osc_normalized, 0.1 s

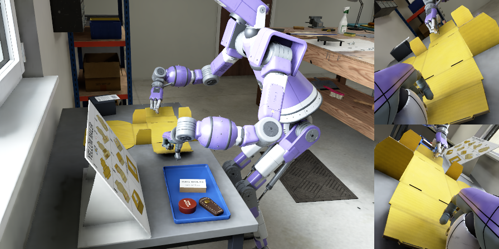R 485 -237 5, 6 21 -98, 26 94 22, 28, tips 16 17 107, 16 77 108, 7 43 74, -10 40 66. L 486 213 5, 5 -21 -98, -25 95 -21, 28, tips 16 -17 107, 16 -77 107, 6 -43 74, -10 -40 66. Base. Camera 703 1444 655, -20 -90 -39, -98 21 2

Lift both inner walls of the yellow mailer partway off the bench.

[0.011, 0.006, 0.045, 0.041, -0.011, 0.000, 0.41, 0.000, 0.000, 0.000, 0.000, 0.000, 0.000, 0.000, 0.000, 0.000, 0.000, 0.000, 0.000, 0.011, -0.010, 0.045, -0.040, -0.011, 0.000, 0.41, 0.000, 0.000, 0.000, 0.000, 0.000, 0.000, 0.000, 0.000, 0.000, 0.000, 0.000, 0.000, 0.000, 0.000, 0.000]
